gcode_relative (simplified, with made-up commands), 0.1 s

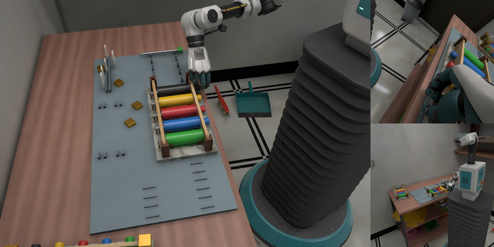R 371 -333 873, 0 0 -100, 34 94 0, 14, tips 15 33 124, 23 61 125, 6 61 126, -10 40 66, -21 39 59. Base. Camera 873 416 1621, -34 -59 -73, -86 50 -1

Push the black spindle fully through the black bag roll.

G91 G1 X2.3 Y-0.5 Z-0.1 A0.0 B0.0 C0.0 S14.1
